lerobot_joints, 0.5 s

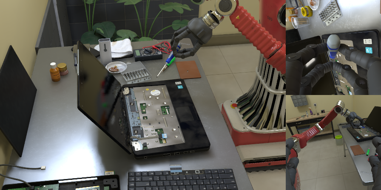R joints 77 36 2 130 116 -76 101, 393 -113 1067, 6 99 -12, 99 -8 -13, 126, tips 18 -74 147, 18 74 147, -18 74 147, -18 -74 147. L joints 97 68 -44 109 72 -87 21, 646 395 911, 68 -5 -73, -70 22 -68, 12, tips 18 14 146, 18 -15 146, -18 -5 145, -18 4 145. Torso joints 151. Camera 861 1524 1582, -6 -80 -60, -100 10 -3
{"right_j1.pos": 77.4, "right_j2.pos": 35.5, "right_j3.pos": 1.8, "right_j4.pos": 130.1, "right_j5.pos": 116.4, "right_j6.pos": -76.4, "right_j7.pos": 101.3, "right_grip.pos": 100, "right_thumb_x.pos": 18.4, "right_thumb_y.pos": -73.8, "right_thumb_z.pos": 146.7, "right_index_x.pos": 18.4, "right_index_y.pos": 73.6, "right_index_z.pos": 146.7, "right_middle_x.pos": -18.4, "right_middle_y.pos": 73.6, "right_middle_z.pos": 146.7, "right_ring_x.pos": -18.4, "right_ring_y.pos": -73.6, "right_ring_z.pos": 146.7, "left_j1.pos": 97.0, "left_j2.pos": 68.0, "left_j3.pos": -44.3, "left_j4.pos": 109.3, "left_j5.pos": 72.4, "left_j6.pos": -86.9, "left_j7.pos": 20.7, "left_grip.pos": 10, "left_thumb_x.pos": 18.1, "left_thumb_y.pos": 13.7, "left_thumb_z.pos": 145.5, "left_index_x.pos": 18.4, "left_index_y.pos": -14.8, "left_index_z.pos": 145.9, "left_middle_x.pos": -18.4, "left_middle_y.pos": -4.6, "left_middle_z.pos": 144.9, "left_ring_x.pos": -18.4, "left_ring_y.pos": 4.3, "left_ring_z.pos": 145.0, "t1.pos": 151.2}

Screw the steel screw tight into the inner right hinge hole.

{"right_j1.pos": 77.8, "right_j2.pos": 35.6, "right_j3.pos": 1.7, "right_j4.pos": 130.0, "right_j5.pos": 116.4, "right_j6.pos": -76.4, "right_j7.pos": 101.6, "right_grip.pos": 100, "right_thumb_x.pos": 18.4, "right_thumb_y.pos": -73.8, "right_thumb_z.pos": 146.7, "right_index_x.pos": 18.4, "right_index_y.pos": 73.6, "right_index_z.pos": 146.7, "right_middle_x.pos": -18.4, "right_middle_y.pos": 73.6, "right_middle_z.pos": 146.7, "right_ring_x.pos": -18.4, "right_ring_y.pos": -73.6, "right_ring_z.pos": 146.7, "left_j1.pos": 96.6, "left_j2.pos": 69.8, "left_j3.pos": -40.2, "left_j4.pos": 119.5, "left_j5.pos": 78.5, "left_j6.pos": -89.5, "left_j7.pos": 82.4, "left_grip.pos": 0, "left_thumb_x.pos": 18.2, "left_thumb_y.pos": -19.3, "left_thumb_z.pos": 125.5, "left_index_x.pos": 18.4, "left_index_y.pos": 31.5, "left_index_z.pos": 112.3, "left_middle_x.pos": -18.4, "left_middle_y.pos": 37.4, "left_middle_z.pos": 108.9, "left_ring_x.pos": -18.4, "left_ring_y.pos": -37.7, "left_ring_z.pos": 109.0, "t1.pos": 150.0}
